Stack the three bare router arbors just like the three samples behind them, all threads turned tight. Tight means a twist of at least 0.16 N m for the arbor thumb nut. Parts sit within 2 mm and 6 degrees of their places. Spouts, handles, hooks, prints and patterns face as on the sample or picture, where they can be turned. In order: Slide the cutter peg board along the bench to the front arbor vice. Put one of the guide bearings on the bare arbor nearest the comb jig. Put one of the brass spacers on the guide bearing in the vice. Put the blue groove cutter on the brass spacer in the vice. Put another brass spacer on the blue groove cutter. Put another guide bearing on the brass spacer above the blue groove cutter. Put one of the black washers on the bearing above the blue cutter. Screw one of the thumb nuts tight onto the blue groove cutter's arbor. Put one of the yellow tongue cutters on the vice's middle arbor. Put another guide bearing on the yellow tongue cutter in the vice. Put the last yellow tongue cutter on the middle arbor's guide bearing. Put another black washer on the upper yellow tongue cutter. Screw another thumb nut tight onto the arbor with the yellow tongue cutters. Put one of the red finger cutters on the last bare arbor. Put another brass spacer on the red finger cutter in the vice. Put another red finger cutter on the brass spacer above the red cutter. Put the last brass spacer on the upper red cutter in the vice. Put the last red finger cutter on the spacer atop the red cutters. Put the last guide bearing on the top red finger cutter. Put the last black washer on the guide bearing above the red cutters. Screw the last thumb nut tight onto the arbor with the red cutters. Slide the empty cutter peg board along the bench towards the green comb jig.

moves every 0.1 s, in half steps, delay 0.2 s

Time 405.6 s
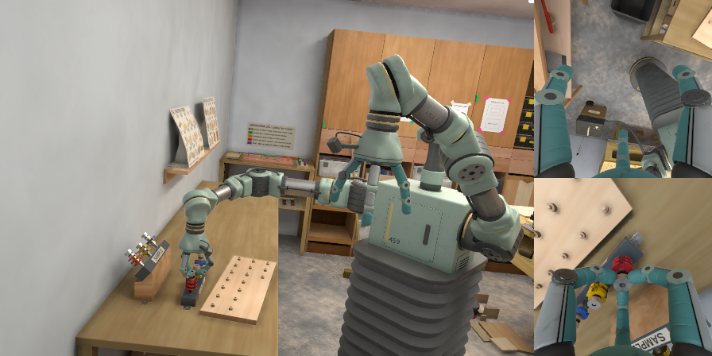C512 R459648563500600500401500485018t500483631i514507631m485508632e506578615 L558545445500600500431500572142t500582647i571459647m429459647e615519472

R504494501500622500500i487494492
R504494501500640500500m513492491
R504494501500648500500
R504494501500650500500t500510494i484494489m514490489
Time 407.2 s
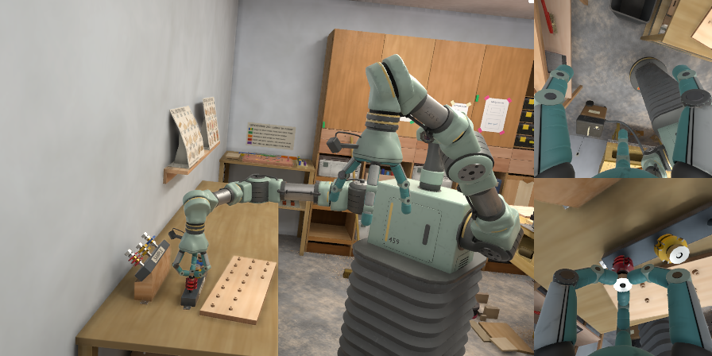C512 R459648563500600500594500535017t500483631i514507631m486509632e507585616 L558545445500600500431500572142t500582647i571459647m429459647e615519472

R504492498500652500500
R504492498500650500500
R504492498500650500500i480494486
R504492498501650501500
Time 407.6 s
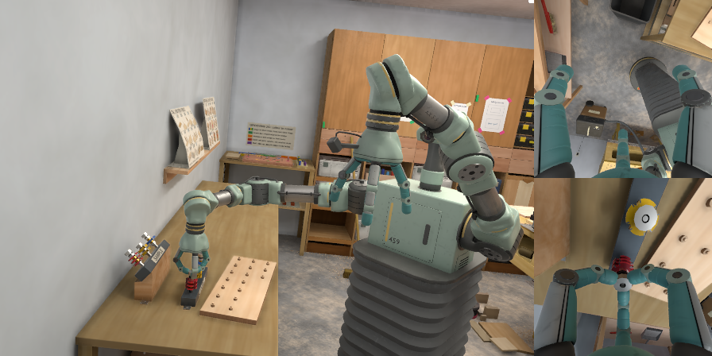C512 R459648563500600500590500456017t500483631i514507631m486509632e507587616 L558545445500600500431500572142t500582647i571459647m429459647e615519472

R504492498500652500500
R504492498500652500500
R503492500500652500500
R503492500500652500500
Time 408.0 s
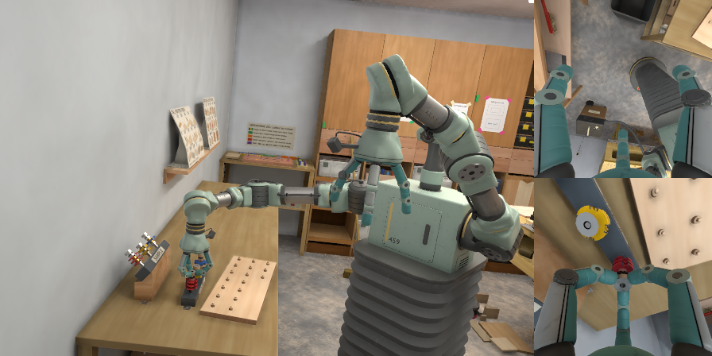C512 R459648563500600500531500405017t500483631i514507631m486509632e507590615 L558545445500600500431500572142t500582647i571459647m429459647e615519472

R503492500501652501500e500528482
R503492500501652501500
R503492500501652501500
R503492500499646501500
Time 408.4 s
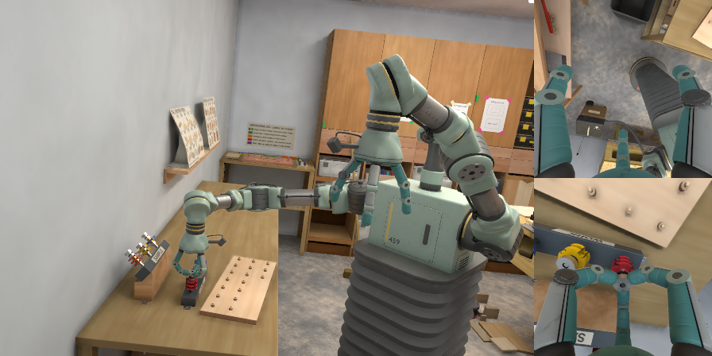C512 R459648563500600500444500417017t500483631i514508632m486509632e508594615 L558545445500600500431500572142t500582647i571459647m429459647e615519472

R503492500499610501500
R503492500500566500500
R504492501500530500500
hold
